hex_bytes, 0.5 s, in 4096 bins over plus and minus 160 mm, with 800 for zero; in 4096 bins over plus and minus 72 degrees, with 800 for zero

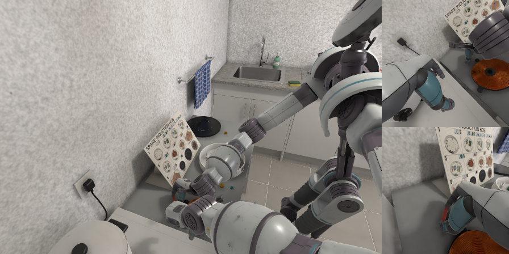R -117 890 665, -43 90 -12, -27 0 96, 26, tips 21 26 153, 22 91 154, 9 54 83. L -67 747 433, -1 100 0, 77 1 -63, 50, tips 21 -10 153, 21 -106 155, 8 -54 93. Base. Camera 1702, -2 56 83, 100 4 0

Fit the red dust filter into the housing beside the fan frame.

84580577D800800800E6B8008008008008008008008197CD80080080080080080095C800800800800800800800800800800800800
